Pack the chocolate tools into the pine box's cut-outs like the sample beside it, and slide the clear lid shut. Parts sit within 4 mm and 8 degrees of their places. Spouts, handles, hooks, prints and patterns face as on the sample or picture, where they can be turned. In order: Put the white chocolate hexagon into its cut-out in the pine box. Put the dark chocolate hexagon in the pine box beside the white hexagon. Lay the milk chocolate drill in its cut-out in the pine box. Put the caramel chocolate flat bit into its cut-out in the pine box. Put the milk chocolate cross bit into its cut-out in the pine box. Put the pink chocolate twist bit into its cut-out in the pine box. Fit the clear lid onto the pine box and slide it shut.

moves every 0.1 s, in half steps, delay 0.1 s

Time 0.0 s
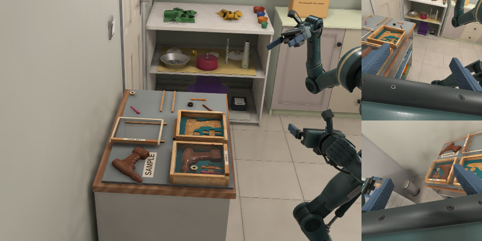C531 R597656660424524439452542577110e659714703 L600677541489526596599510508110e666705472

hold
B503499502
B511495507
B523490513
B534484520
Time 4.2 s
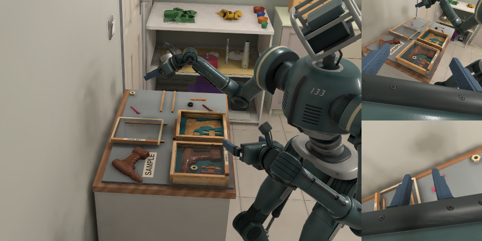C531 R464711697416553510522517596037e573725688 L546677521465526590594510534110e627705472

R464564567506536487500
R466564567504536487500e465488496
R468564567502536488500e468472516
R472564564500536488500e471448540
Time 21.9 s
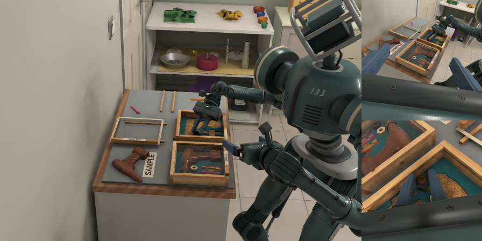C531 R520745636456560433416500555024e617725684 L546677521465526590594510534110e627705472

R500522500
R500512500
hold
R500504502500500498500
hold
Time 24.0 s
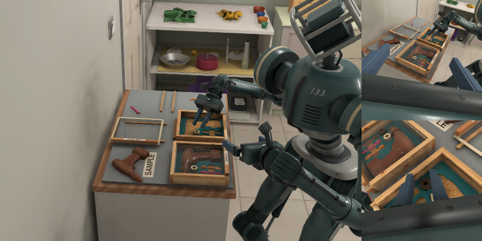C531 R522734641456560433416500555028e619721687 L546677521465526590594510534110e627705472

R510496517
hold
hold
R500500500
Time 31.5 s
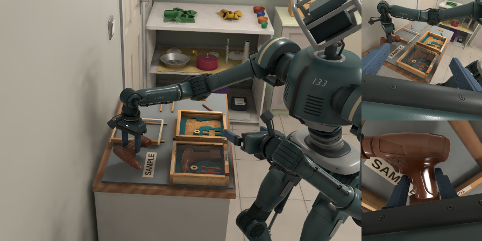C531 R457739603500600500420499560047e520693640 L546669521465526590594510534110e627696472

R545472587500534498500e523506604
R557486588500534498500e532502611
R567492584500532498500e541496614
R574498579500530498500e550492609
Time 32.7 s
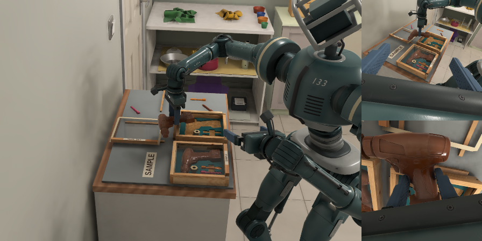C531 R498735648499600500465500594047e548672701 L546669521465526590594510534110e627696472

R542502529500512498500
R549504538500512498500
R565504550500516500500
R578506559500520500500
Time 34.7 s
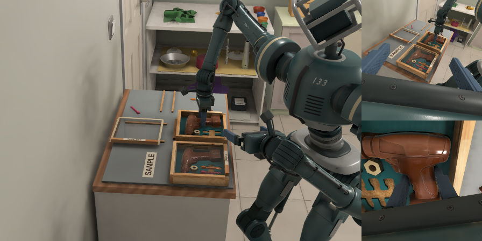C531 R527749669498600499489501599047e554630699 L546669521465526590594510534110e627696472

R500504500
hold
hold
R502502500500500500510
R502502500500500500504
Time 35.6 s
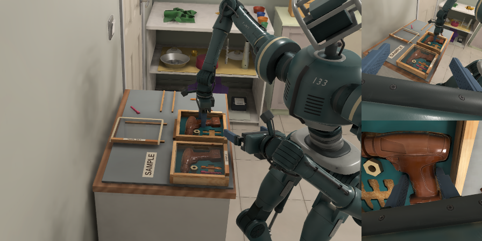C531 R527750669498600499489501599051e554631700 L546669521465526590594510534110e627696472

R500466500
R504448500
R514438502502500500500
R531436504
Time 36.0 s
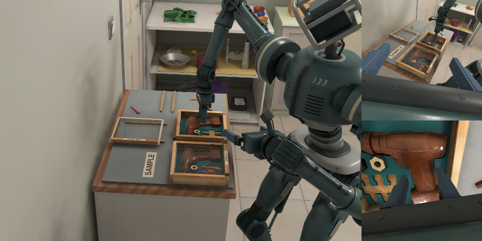C531 R528743669498600499489501599051e557625698 L546669521465526590594510534110e627696472

R539448505
R535468504
R525486503
hold
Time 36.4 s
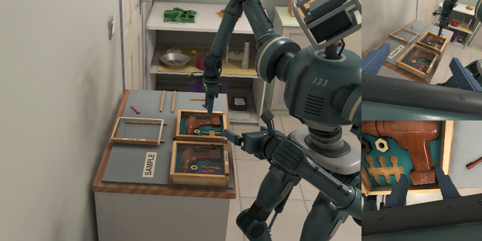C531 R535732670498600500489500599051e566612693 L546669521465526590594510534110e627696472

hold
R500500500
hold
Re509506507
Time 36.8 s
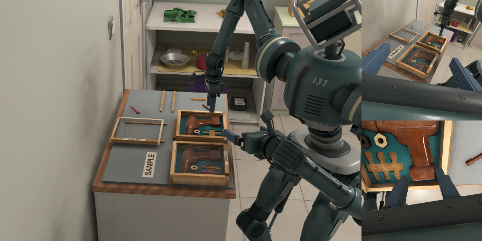C531 R536732670499600500489500599051e566612693 L546669521465526590594510534110e627696472

Re523520523
Re533534538
Re536540542
Re535542538
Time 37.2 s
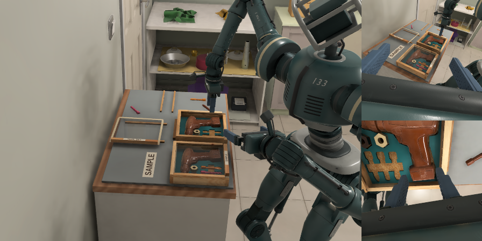C531 R536732670499600500489500599051e570616698 L546668521465526590594510534110e627696472

Re535544534
Re532544532
Re530544528
R498500500e530546527
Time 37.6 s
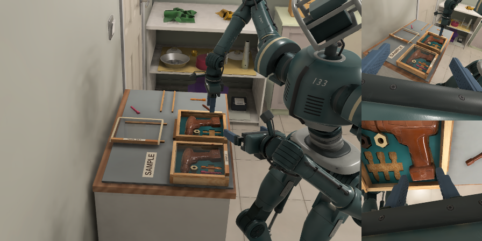C531 R536732670499600500489500599051e579627707 L546668521465526590594510534110e627696472

Re529548525
Re527546521
Re525546519
Re524548517
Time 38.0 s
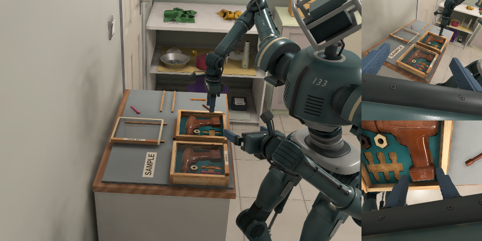C531 R536732670499600500489500599051e584634710 L546669521465526590594510534110e627696472

R500498500e526550515
Re526552513
Re521552509
Re519552508
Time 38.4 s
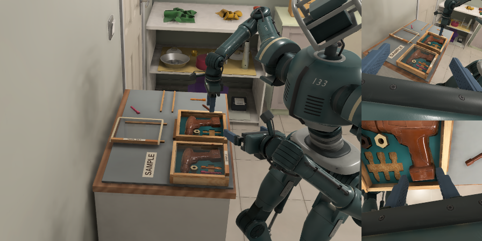C531 R536732670499600500489500599051e589645713 L546669521465526590594510534110e627696472

Re519554506
R498500500e517556504
R498500502502500502500e518556502 Le502500500
Re520558499
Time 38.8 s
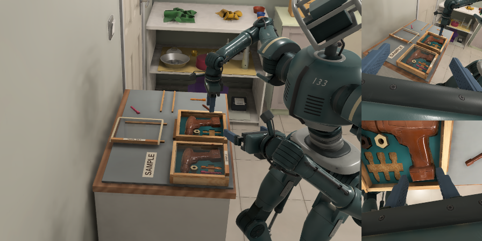C531 R536732670499600500489500599051e594660715 L546669521465526590594510534110e627696472

Re516560496
Re515562494
Re513564490
Re510564487
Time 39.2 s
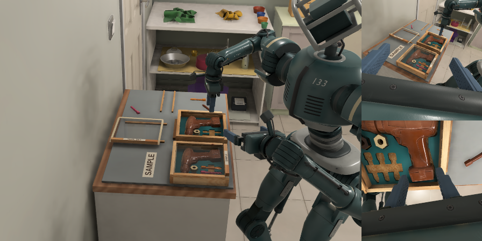C531 R536732670498600500489500599051e598673714 L546669521465526590594510534110e627696472

Re512566484
Re510568481
R498500502e507570477
Re505564475
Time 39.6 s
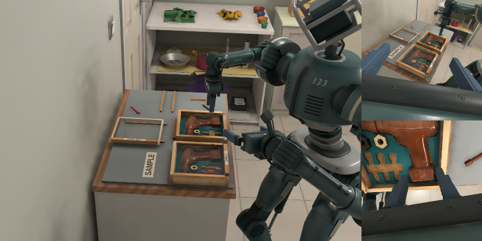C531 R536732670498600500489500599051e599684711 L546669521465526590594510534110e627696472

R500500500
hold
hold
hold
B498499499
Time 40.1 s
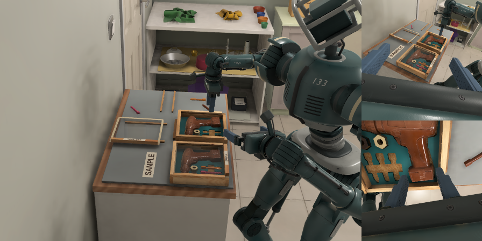C531 R536732670499600500489500599051e600692707 L546669521465526590594510534110e627696472

B492495498
B483490496
B473484494
B465480492
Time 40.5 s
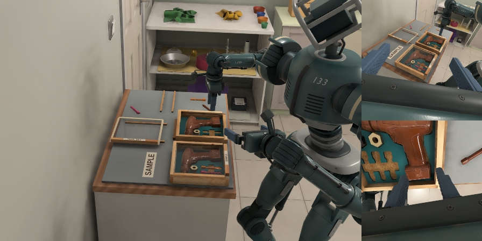C531 R538732673499600500490499599051e602692711 L548669524465526590594509533110e629696475

B459476490
B453473489
B448469487
B443467486
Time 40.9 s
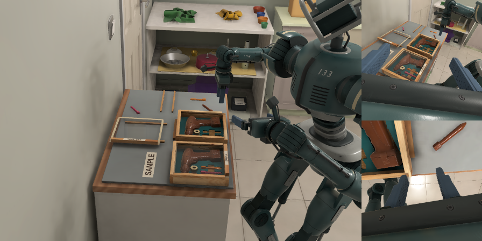C531 R550732693499600500493500600051e616692729 L556669544468526591595510531110e635696492

B441466486
B440466486
B440465485
B441466485
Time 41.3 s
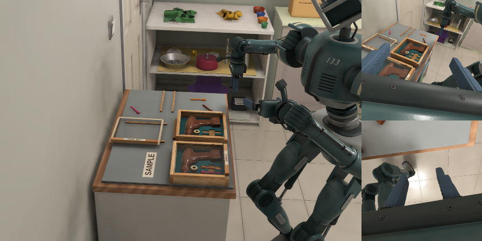C531 R572732724499600500497500600051e642692760 L571669575472526593596510526110e649696523

B443467486
B447470488
B452473489
B459476490
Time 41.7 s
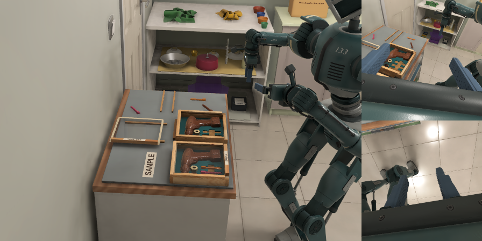C531 R590732748499600500501500600051e657692777 L583668599475526593597510523110e657696540

B466479491
B473484494
B481489496
R500498498 B490495498
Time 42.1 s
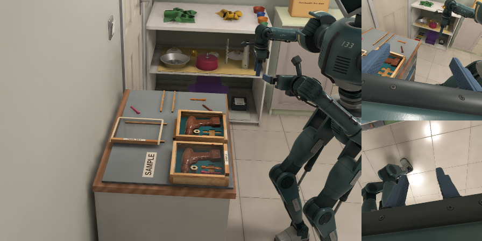C531 R604732765499600500504500600051e673692794 L593668616478526594597510520110e666696556

hold
hold
hold
hold
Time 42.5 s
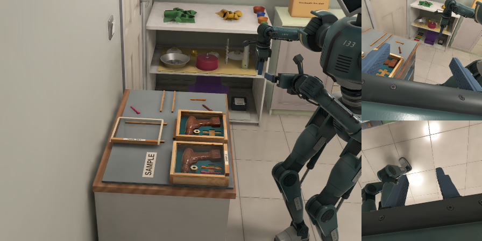C531 R605732766499600500504500600051e674692794 L593669617478526594598510520110e666696557

hold
hold
R483502490501500506494e487486510
R463504478500500512500e472470520
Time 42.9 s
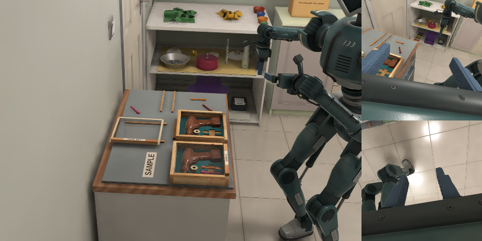C531 R605732766499600500504500600051e673692794 L593669617478526594598510520110e666696557

R441506463500500518500e449458527
R421508451501502524494e429462525
R408510445502502528500e410450525
R402512442500502530494e396434521
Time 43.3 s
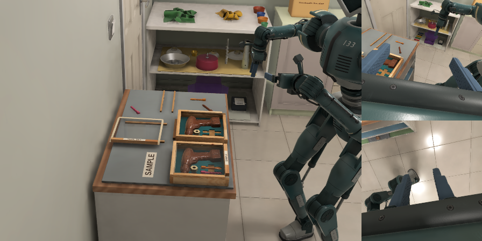C531 R593733759486599501505499600039e663684799 L593668617478526594598510520110e666696557

R402516440500502530500e383420513
R402518440500502532494e374424496
R401518438500502532500e368432478
R401518438500502530495
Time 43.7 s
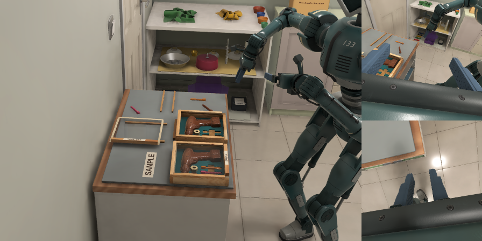C531 R572736747465594503506499600027e638669802 L593669617478526594598510520110e666696557

R402520440500502530500e379470449 Le500500500
R402522442502502530500e396494441
R408526441502500530500
R413522447502500528500
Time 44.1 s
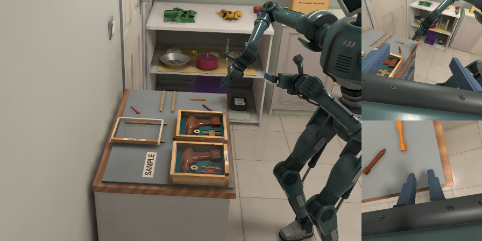C531 R552741735446584505508499600022e613662792 L593669617478526594598510520110e666696557

R434516460501502522500
R454510474500502516500
R476504487
hold
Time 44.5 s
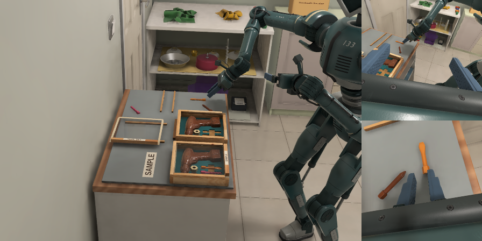C531 R537745726433574506508500600022e599665781 L593669617478526594598510520110e666696557

R498498500
hold
hold
hold
R487500506
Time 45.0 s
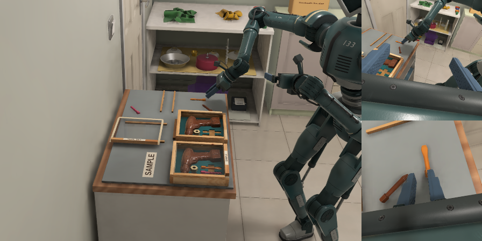C531 R536745725432573506508500600022e599665780 L593669617478526594598510520110e666696557

R471500512500502500500
R456504518
R446510519500502500500e486496486
R458524515
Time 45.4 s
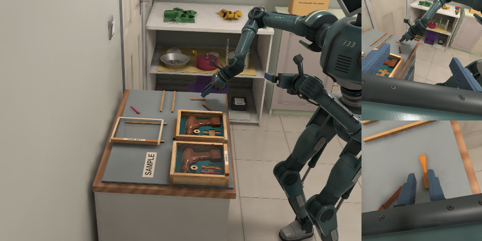C531 R529746728432573506509500600022e598665780 L593669617478526594598510520110e666696557

R475532507
R490532503
R496522500
hold
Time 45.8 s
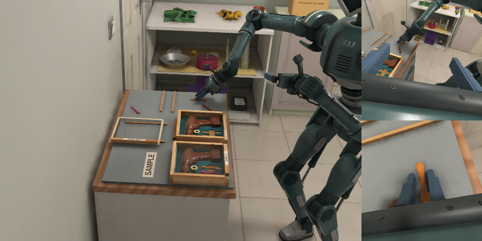C531 R524752729432573507510500600022e595667776 L593669617478526594598510520110e666696557

hold
hold
R500506500498500500497
hold
R500508498500500498497
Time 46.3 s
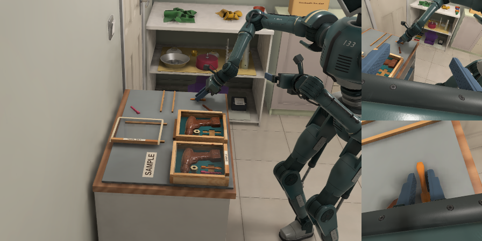C531 R524751730432573507510500600019e595667776 L594669617478526594598510520110e666696557

R500508498500500498500
R500508496498500500497
hold
R500508496498498498497
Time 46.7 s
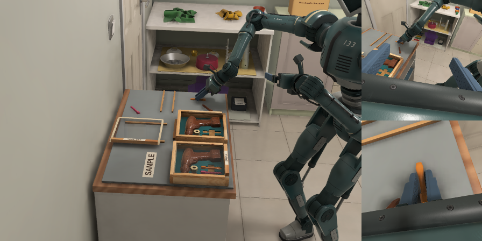C531 R524751730432572508511499599015e595667776 L594668617478526594598510520110e666696557

hold
R499508494498498498497
hold
R500508496500500498497
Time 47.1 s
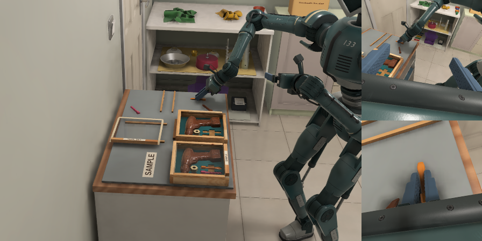C531 R524751730432573507510500599011e595667776 L594668617478526594598510520110e666696557

hold
R502498498
R502480498
R502452500500498500500
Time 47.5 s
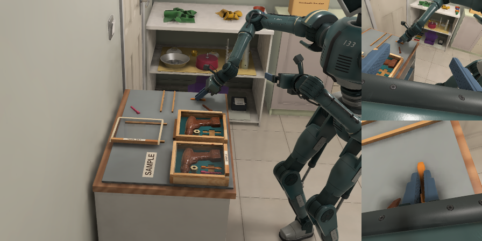C531 R524751729432573507510499599010e595666776 L593669617478526594598510520110e666696557

R506430499e517470522
R514416496e521468526
R521408493e528474531
R529408492e532478528
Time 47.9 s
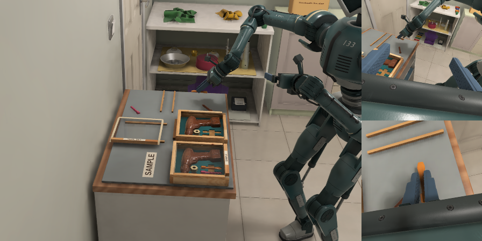C531 R525738729432573507509500600010e598662780 L593669617478526594598510520110e666696557

R529412492e527480523
R523428493e520484516
R518448496
R510470499
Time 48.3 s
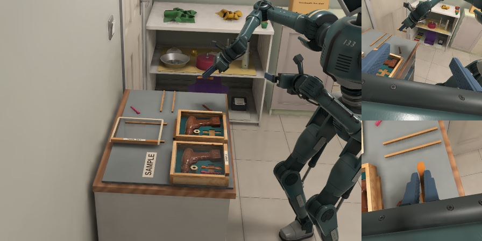C531 R532719727432573507509500600010e605657786 L593669617478526594598510520110e666696557

R504488500
hold
hold
hold
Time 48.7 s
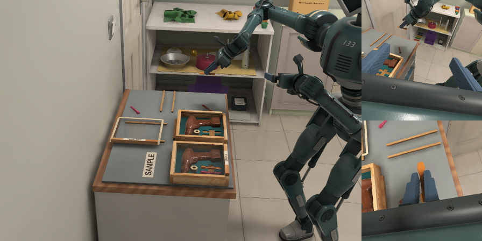C531 R533716727432573507510500600010e606657787 L593669617478526594598510520110e666696557

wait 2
B500498503
B500495509
B500490515
B500485521
